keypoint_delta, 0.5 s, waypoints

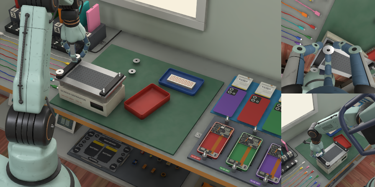R -267 1079 1443, 0 100 1, 85 1 -53, 29, tips 0 -23 146, 19 11 147, -20 12 147. Base. Camera 1222, -1 66 75, 100 2 0

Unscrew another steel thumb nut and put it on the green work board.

R501500500512500471487500528t500509498i488493496m511494496 B500500500
